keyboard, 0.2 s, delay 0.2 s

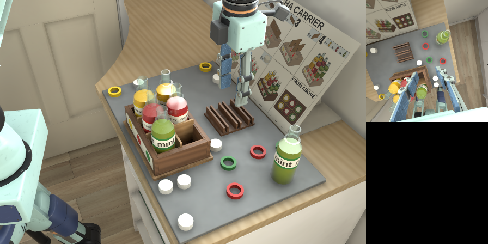R 108 487 633, 3 100 3, 43 1 -90, 55. Base. Camera 738, 0 68 73, 100 0 0

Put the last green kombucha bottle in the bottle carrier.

> d47 f9 s17 l1
